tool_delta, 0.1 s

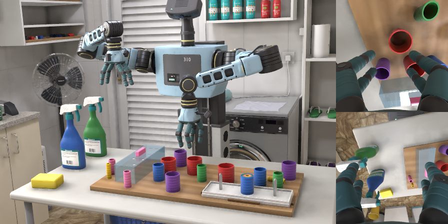R -228 246 1797, 0 100 0, 85 0 -53, 112, tips 19 -66 131, 19 66 131, -19 66 131, -19 -66 131. L 67 452 1559, 1 100 -1, -57 0 -82, 58, tips 19 37 131, 19 -37 131, -19 -37 131, -19 37 131. Base. Camera 1414, -1 21 98, 100 4 0

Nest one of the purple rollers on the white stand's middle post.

R500500500500500500500 L442476516500499497501t500500500i500499500m500499500r500501500 B500500500
